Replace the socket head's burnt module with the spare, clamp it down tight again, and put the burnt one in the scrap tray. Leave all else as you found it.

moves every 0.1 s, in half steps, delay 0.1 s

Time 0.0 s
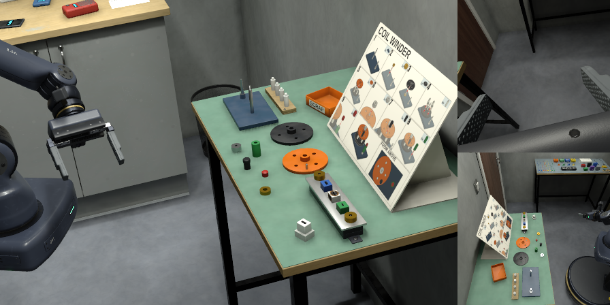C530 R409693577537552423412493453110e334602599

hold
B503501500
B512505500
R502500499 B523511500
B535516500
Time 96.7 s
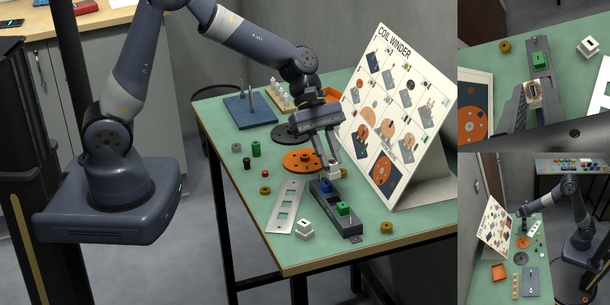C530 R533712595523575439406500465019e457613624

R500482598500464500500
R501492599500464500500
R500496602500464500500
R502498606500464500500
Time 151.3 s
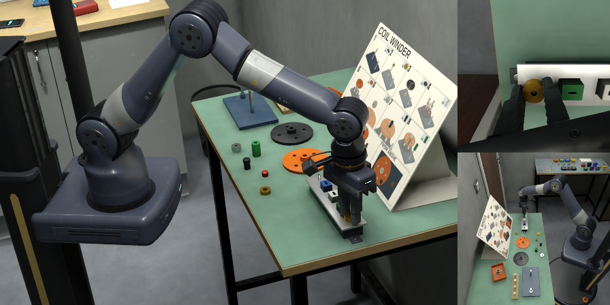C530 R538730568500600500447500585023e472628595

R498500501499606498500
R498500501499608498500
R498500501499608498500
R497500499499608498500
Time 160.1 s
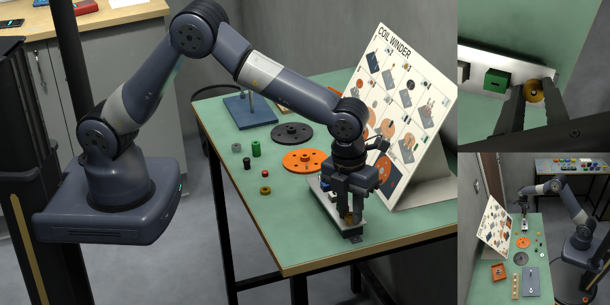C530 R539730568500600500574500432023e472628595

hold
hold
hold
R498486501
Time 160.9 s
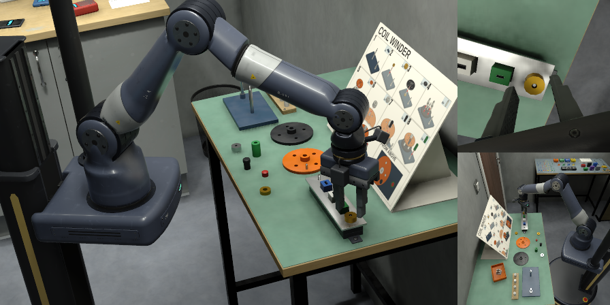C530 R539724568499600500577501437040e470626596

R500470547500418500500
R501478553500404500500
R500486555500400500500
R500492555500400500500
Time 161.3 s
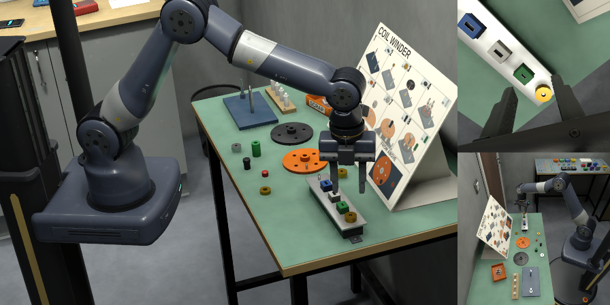C530 R539718576500600500598500480043e467622602

R502496555500400500500
R503498556500400500500
R502498555500400500500
R500498555501400502500
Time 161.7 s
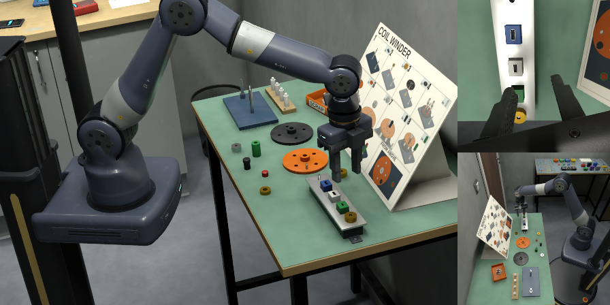C530 R540717590500600500580500560043e466620607

R500500555501400502500
R500502555500400500500
R502502555500400500500
R502504555500400500500
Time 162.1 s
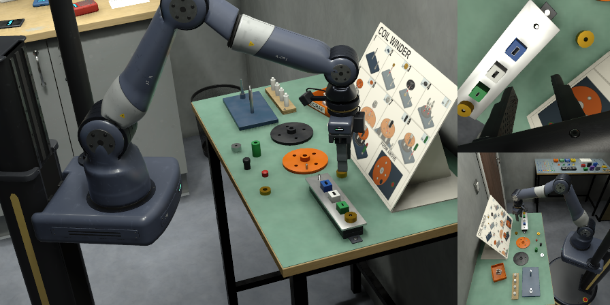C530 R540717602500600500517500599043e466620613

R502508555500400500500
R500514555500398500500
R499520554500400500500
R499528549501410502500
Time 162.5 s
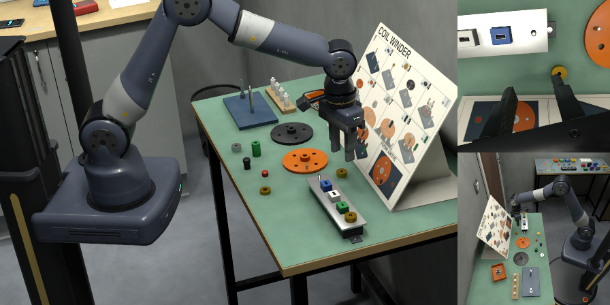C530 R541719614500600499445500583043e467620618

R501536539500426500500
R500540527502448499500
R497538512502474499500
R497524504500492500500
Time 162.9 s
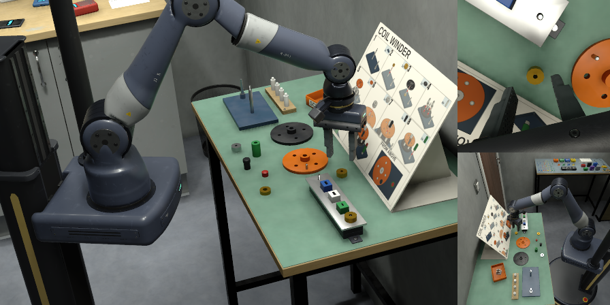C530 R541727623500600500409500541043e470622621

R500508500500498500500
hold
hold
R497512499500500500491
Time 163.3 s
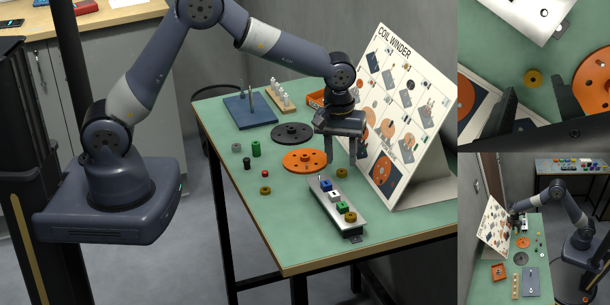C530 R541730624500600500407500537043e472624622

R499526498
R499534498
R499532498
R497522499
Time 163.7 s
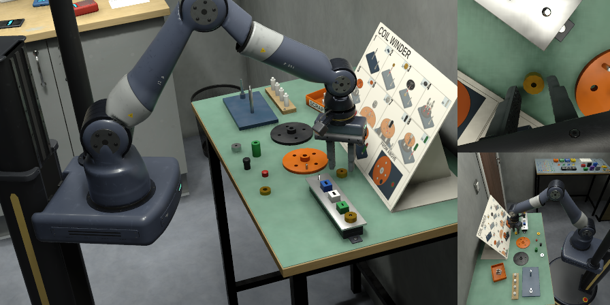C530 R541734623500600500407500537034e474626622

R497510499
R497504499
hold
hold
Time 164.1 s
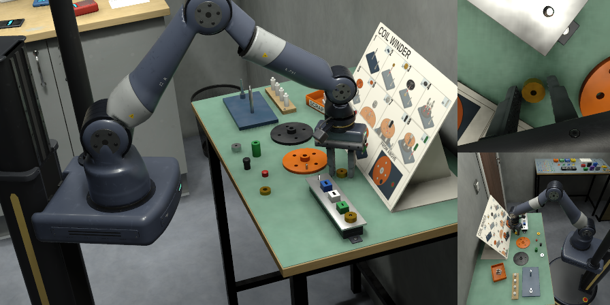C530 R541738623500600500407500537034e475627622

R497498499499500498466
hold
hold
hold
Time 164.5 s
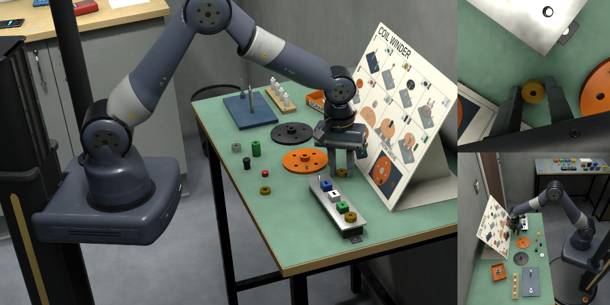C530 R541738623500600500407500537024e475627622

hold
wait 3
R497480499
R497460499
R497444499500496500500
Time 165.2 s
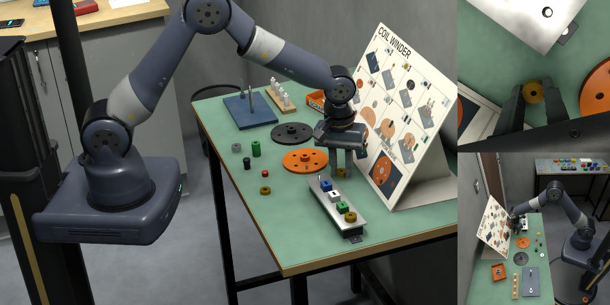C530 R541737623500600500407500537023e475626622

R496442495500488500500
R489452490500472500500
R483464484500454500500
R480476481500438500500
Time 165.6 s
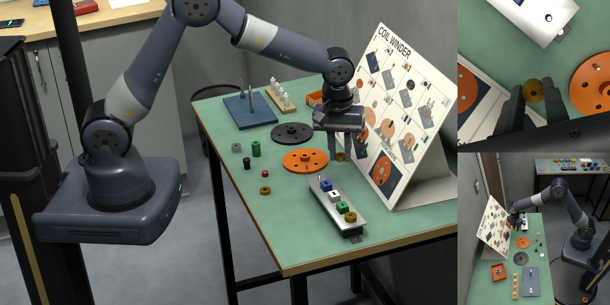C530 R540726622500600500404500527023e469622621

R477484480501430502500
R474490479501426502500
R474492477500424500500
R474494477499424498500
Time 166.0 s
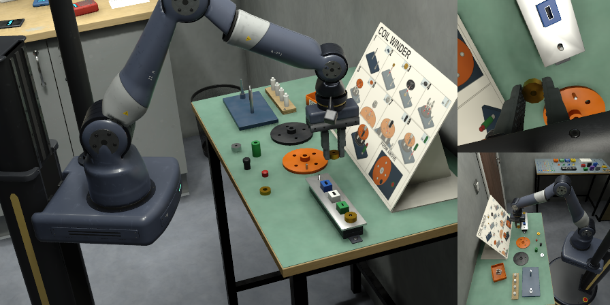C530 R536722618500600500402500478023e465618619

R474496477500426500500
R474498477500426500500
R474502479498426501500
R478504482498434501500
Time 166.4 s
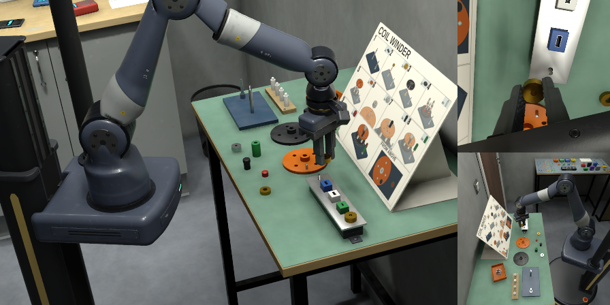C530 R530722614500600501430500429023e461616617

R483506484500444500500
R488512488500464500500
R492514493500480500500
R495508498500492500500
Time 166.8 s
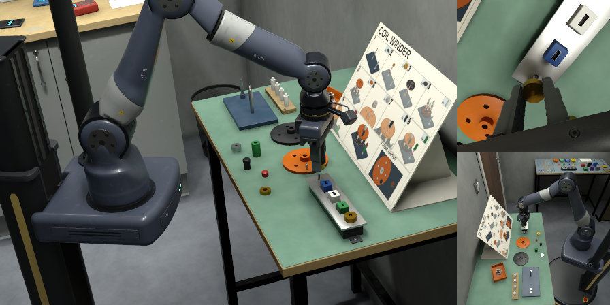C530 R527724610500600500464500407023e460615616

R497502499
hold
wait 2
R499500498
R499502498500498500500
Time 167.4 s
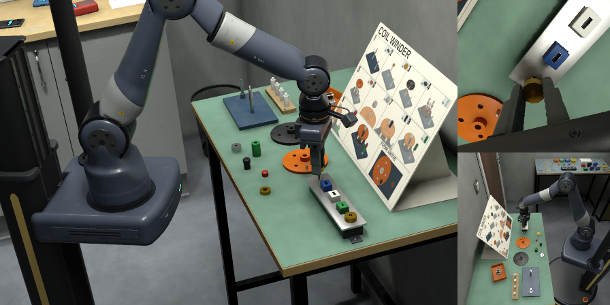C530 R526725610500600500467500406023e460615616

R499506498
R497510499
R497510499
R500510500
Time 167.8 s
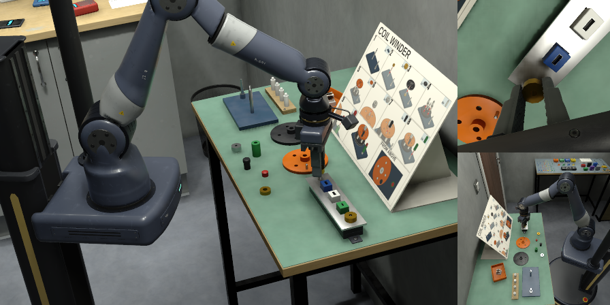C530 R526726610500600500468500405023e461616616

R500510500
R499498498
hold
hold
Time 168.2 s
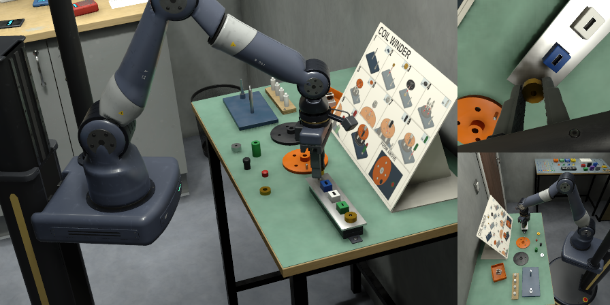C530 R526727610500600500468500405023e461616616

R498500501
hold
hold
R500498500
R501498502
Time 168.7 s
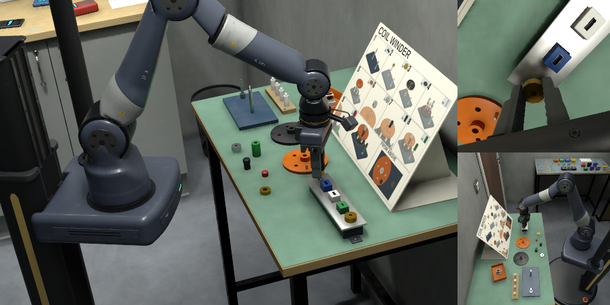C530 R526727610500600500468500405023e461616616

hold
R500500500
R501500497
R500500496
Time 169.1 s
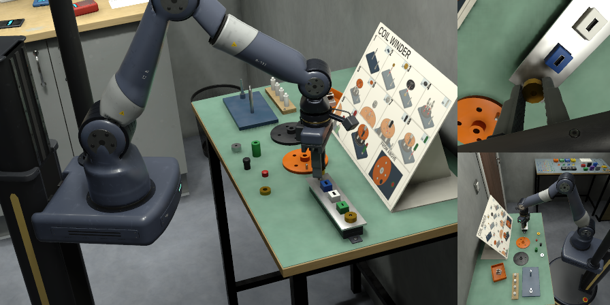C530 R527727610500600500468500405023e461616616

R497500495
R496500495
R494500496
R493500499
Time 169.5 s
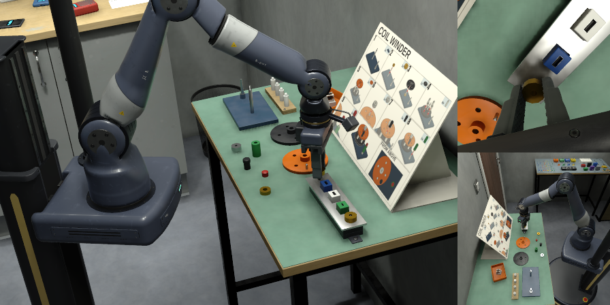C530 R527727610500600500468500405023e461616615

R494500501
R495500503
R497500504
R499500503
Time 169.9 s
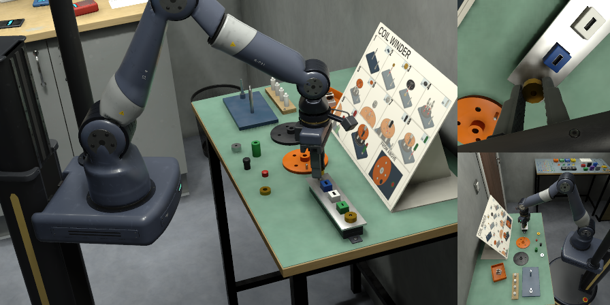C530 R526727610500600500468500405023e461616616

hold
R500502500
R499502498
R496504497
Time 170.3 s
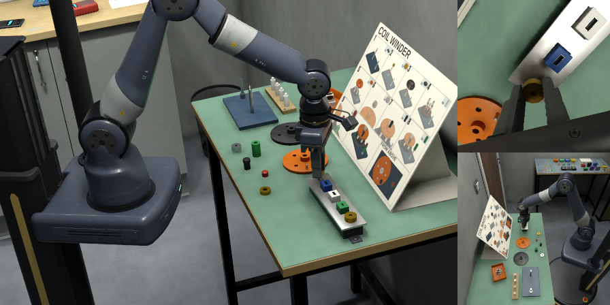C530 R527727610500600500468500405023e461616616

R496506497
R497508499
R497508499
R497506499
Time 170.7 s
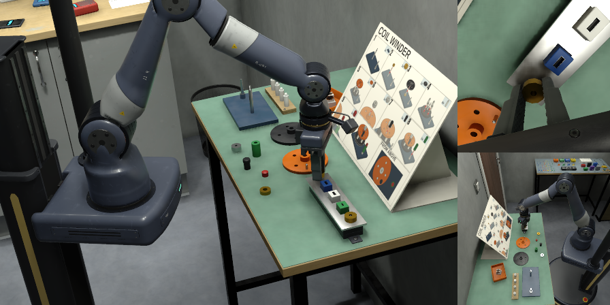C530 R526729610500600500468500405023e462616616

R497504499
R497506499
hold
R497498499
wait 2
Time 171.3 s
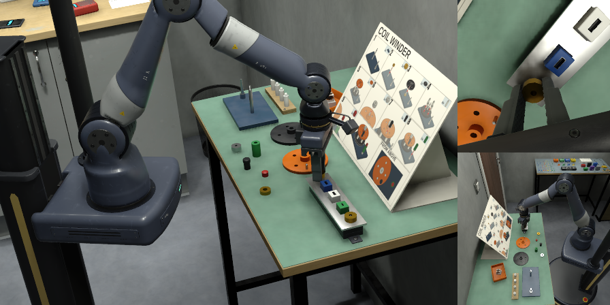C530 R527729610500600500468500405023e462617616

hold
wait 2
R497500499500516500500
R497500499500536500500
R497500499500566500500
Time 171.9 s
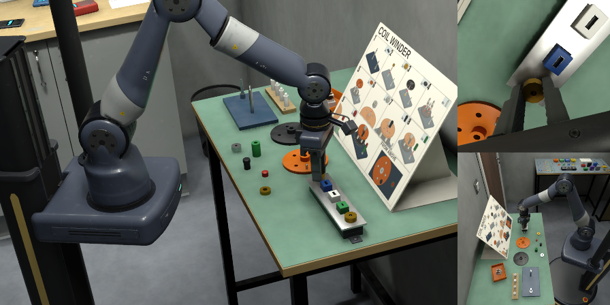C530 R527729610500600500460500408023e462617616

R497500499502592499500
R497500499502602499500
R497500499500606500500
R496500497500606500500
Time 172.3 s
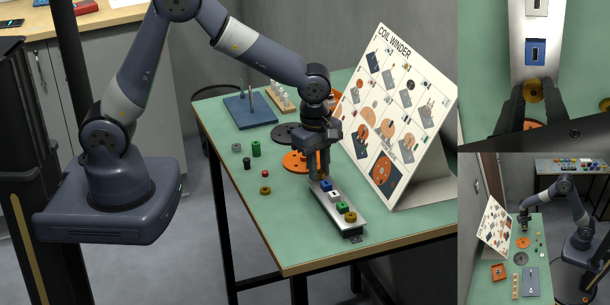C530 R527729610500600500417500444023e462617616

R496500497500606500500
R496500497500606500500
R496500497500604500500
R496500497500604500500
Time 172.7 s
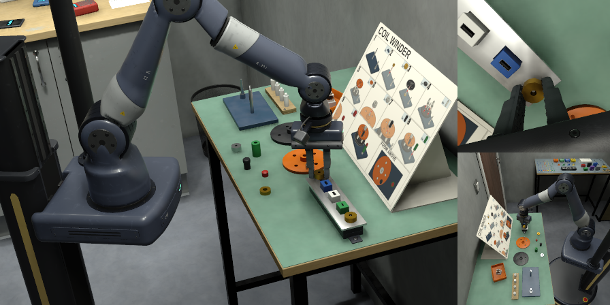C530 R527729610500600500404500529023e463617616

R495500498499606498500
R495500498499606498500
R495500498500604500500
R495500498500604500500
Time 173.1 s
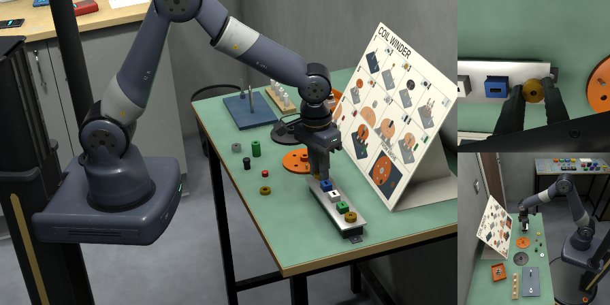C530 R527729610500600500453500588023e462617616

R495500498500606500500
R495500498500606500500
R495500498500606500500
R495500498500604500500
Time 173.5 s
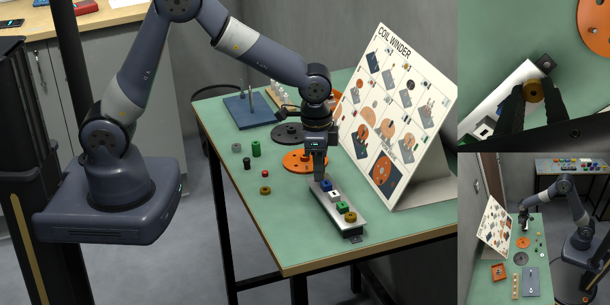C530 R527729610500600500520500598023e463617616

R496500500500604500500
R496500500500604500500
R496500500500604500500
R496500500500606500500
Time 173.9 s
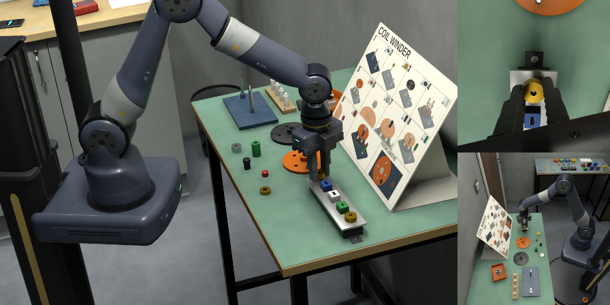C530 R527729610499600500588500547023e463617616

R496500500500604500500
R496500500500606500500
R496500500500606500500
R496500500500606500500
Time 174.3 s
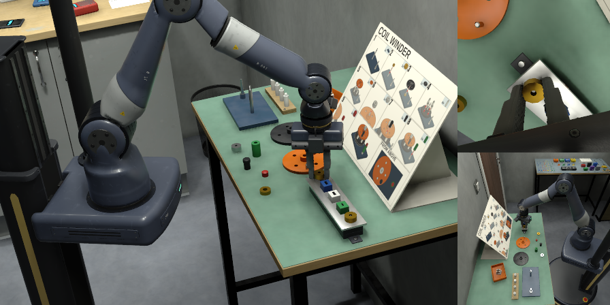C530 R527729610499600500596501471023e463617615

R496498500500606500500
R496498500500606500500
R497498499500600500500
R497498499500578500500
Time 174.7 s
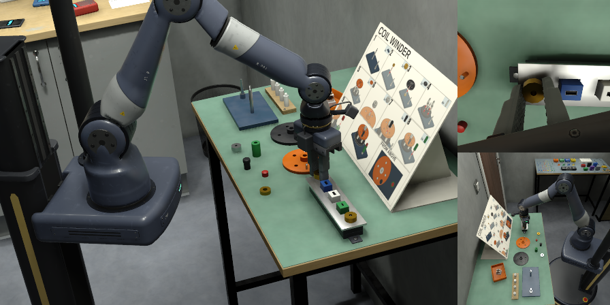C530 R527730610499600500548501412023e463617615

R497498499499550498510
R497498499499528498508
hold
R498500501500488500500
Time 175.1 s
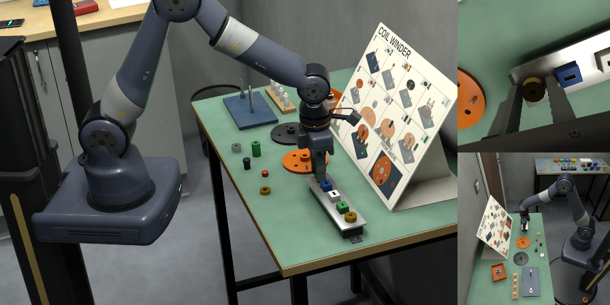C530 R526729610500600500517500401031e462617616

R498500501500464500500
R498500501500434500500
R499498498500408500500
R499498498500396500500
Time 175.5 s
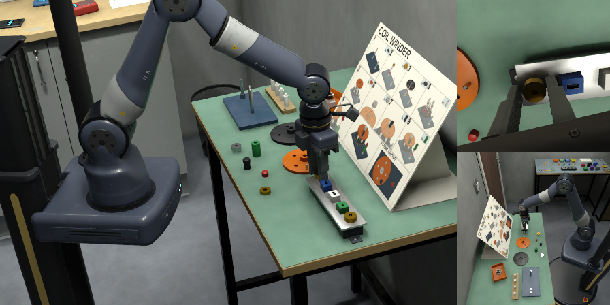C530 R526730610500600500541500409031e462617616

R497498499500394500500
R498500501500392500500
R500498500500392500500
R499498498500392500500
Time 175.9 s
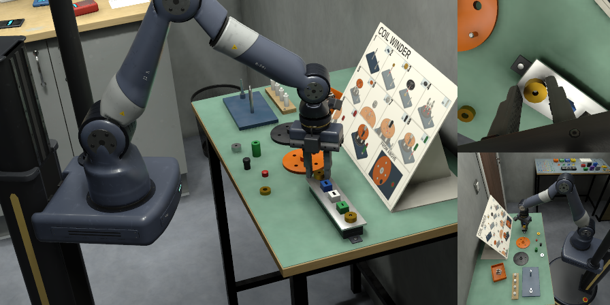C530 R526730610500600500597500474031e462617616

R497498499500392500500
R497500499498394501500
R497500499498392501500
R499498498500394500500
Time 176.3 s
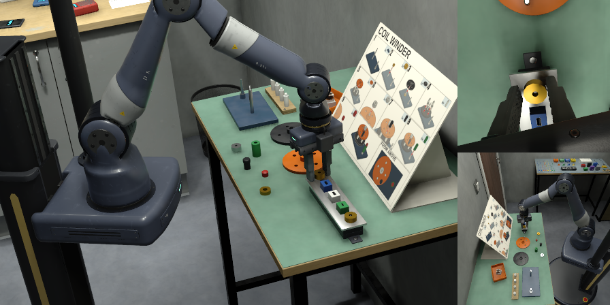C530 R526730610500600500586501551031e462617616

R499498498500392500500
R498498501500392500500
R498500501500394500500
R499500498500392500500
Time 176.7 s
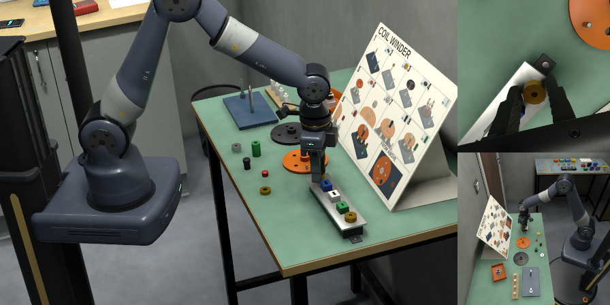C530 R526729610500600500523500597031e462617616

R499500498500392500500
R497498499500392500500
R497498499498394501500
R497498499498394501500
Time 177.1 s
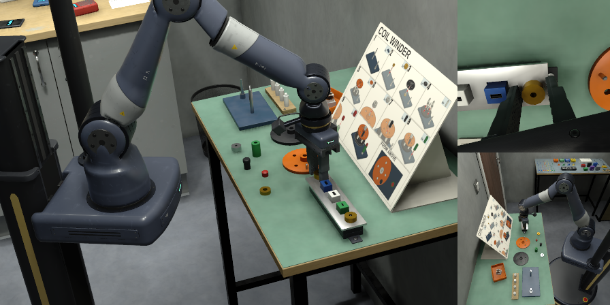C530 R526730610500600500446500584031e462617615

R500498500500392500500
R500498500500394500500
R497500499500396500500
R497500499500394500500
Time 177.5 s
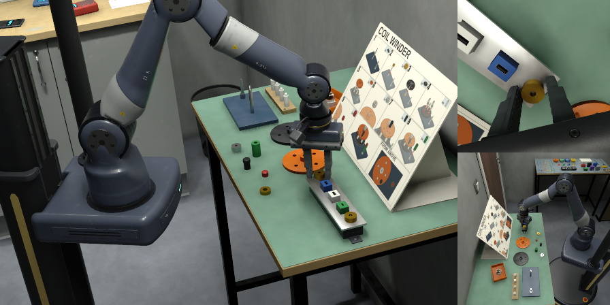C530 R526729610500600500402500520031e462617616

R497498499500392500500
R500498500500392500500
R500498500500398500500
R497500499500422500500
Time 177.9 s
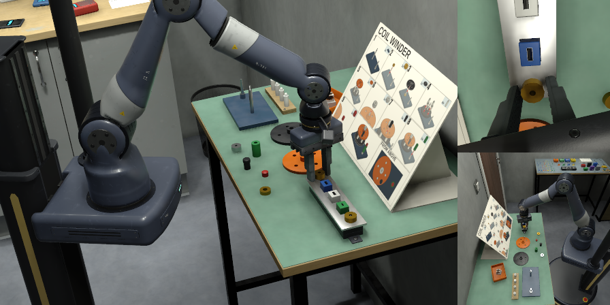C530 R526729610500600500417500444031e462617616

R497500499500450500469
R497498499500472500500
hold
R497498499499498498500
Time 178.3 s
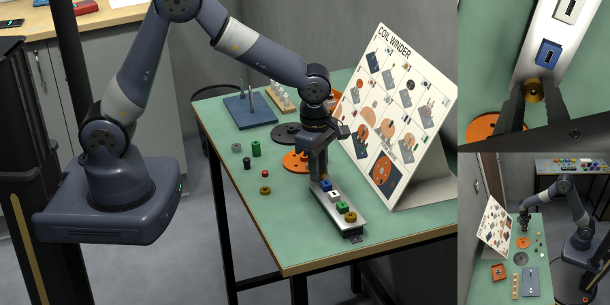C530 R526730610500600500441500420023e463617616

hold
R497498499500500500500
hold
hold
R497500499500516500500
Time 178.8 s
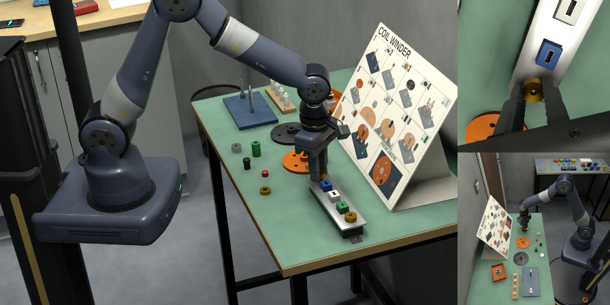C530 R526730610500600500441500419023e462617616

R497500499500536500500
R497500499500566500500
R497500499500592500500
R496500497500604500500
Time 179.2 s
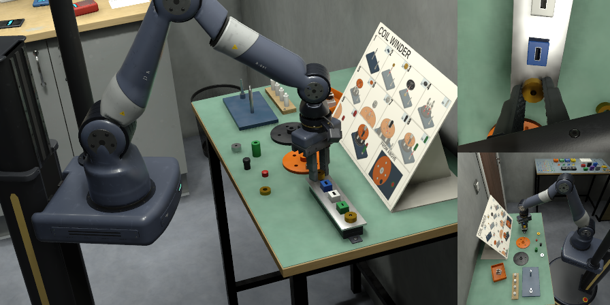C530 R527730610500600500416500446023e462617616

R496500497502606499500
R496500497502606499500
R496500497500608500500
R495500498500608500500
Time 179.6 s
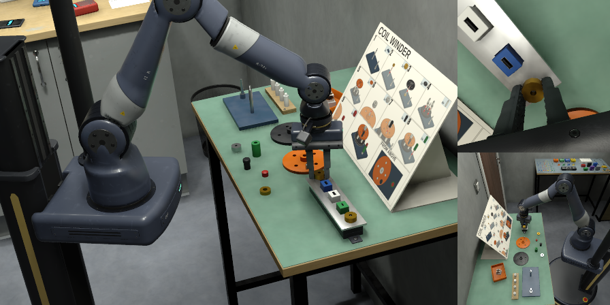C530 R527730610500600500402500521023e463617616

R495500498500608500500
R495500498500608500500
R495500498500608500500
R495500498500606500500
